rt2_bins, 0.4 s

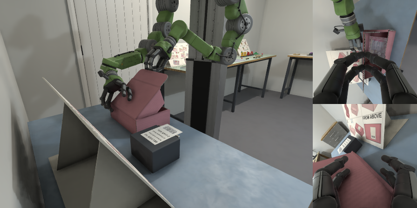R 673 17 907, 41 77 -48, 57 -63 -53, 79, tips 18 -48 147, 18 47 147, -18 47 147, -18 -47 147. L 483 30 1025, 73 -12 -67, -66 11 -74, 0, tips 18 6 146, 18 -7 146, -18 -6 146, -18 7 146. Base. Camera 1073 624 1169, -68 -64 -36, -68 73 -2

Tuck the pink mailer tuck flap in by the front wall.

0 130 126 129 136 135 121 96 128 128 128 128 128 128 128 128 128 128 128 128 135 126 124 128 128 128 255 128 126 127 128 131 127 128 132 126 128 125 126 128 128 128
